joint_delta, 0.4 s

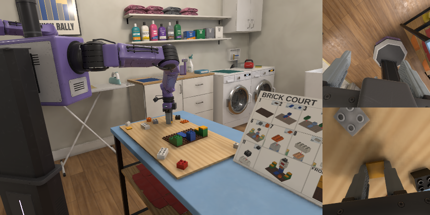R joints 86 59 60 80 76 67 -84, 516 -411 25, 0 0 -100, 100 -7 0, 31. L joints 153 49 37 102 -23 -103 65, 479 292 387, 0 0 -100, 0 -100 0, 94. Torso joints 812. Camera -642 -679 444, 93 25 -27, 24 -97 -6

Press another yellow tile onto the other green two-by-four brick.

R525533492543481515514469 L501501500501500500501500
